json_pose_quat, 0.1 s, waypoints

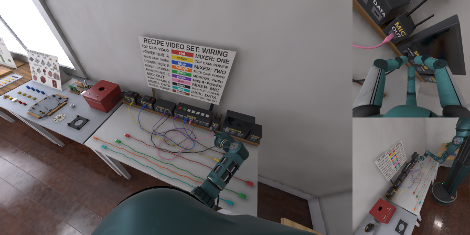R 438 -445 118, 61 -61 -50, -43 -79 44, 19, tips 0 -18 152, 15 9 152, -16 9 153. Base. Head -18 50. Camera 103 -24 794, 62 -20 -76, -30 -95 0
{"arm": {"position": [0.438, -0.445, 0.118], "rotation": [0.307, 0.858, -0.111, 0.397], "gripper": 0.019, "thumb": [0.000, -0.018, 0.152], "index": [0.015, 0.009, 0.152], "middle": [-0.016, 0.009, 0.153]}, "base": [0.000, 0.000, 0.000], "head": [-0.308, 0.869]}

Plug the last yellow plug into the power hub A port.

{"arm": {"position": [0.431, -0.426, 0.114], "rotation": [0.345, 0.847, -0.204, 0.349], "gripper": 0.020, "middle": [-0.016, 0.010, 0.153]}, "base": [0.000, 0.000, -0.001], "head": [-0.305, 0.870]}
